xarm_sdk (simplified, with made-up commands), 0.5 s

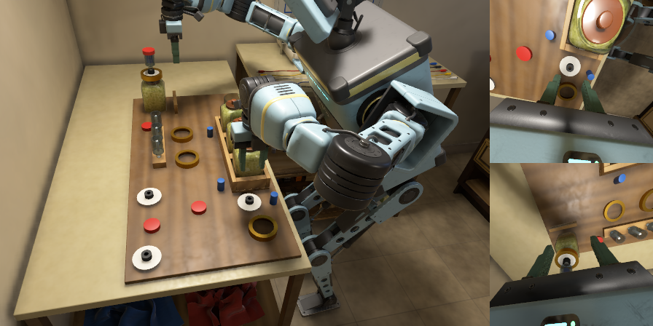R 546 -343 235, 1 0 -100, 1 100 0, 70. L 393 164 149, 0 1 -100, -100 -3 0, 41. Base. Camera 595 833 735, -20 -74 -64, -97 22 5
right.set_servo_cartesian([545.6, -342.7, 234.9, 179.7, 0.3, 179.5])
right.set_gripper_position(544)
left.set_servo_cartesian([392.9, 163.9, 149.0, -179.9, 0.3, -88.4])
left.set_gripper_position(319)
base.move(0.0, 0.0, 0.0)

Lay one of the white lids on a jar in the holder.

right.set_servo_cartesian([545.5, -343.0, 234.5, 179.8, 0.3, 179.5])
left.set_servo_cartesian([394.9, 174.8, 75.5, -180.0, 0.3, -71.0])
base.move(-0.1, 0.1, 0.0)
